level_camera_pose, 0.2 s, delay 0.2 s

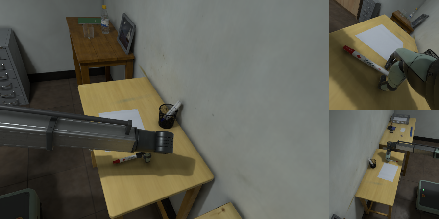R 7 731 556, 0 100 0, -41 0 91, 12, tips 17 28 107, 18 66 108, 6 43 74, -10 41 66. Camera 731, 9 64 77, 99 -13 0
R502683389500600500459500591012t500500500i500500500m500500500r500500500

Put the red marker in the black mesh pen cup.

R502684389500600500459500591005t500503500i500492501
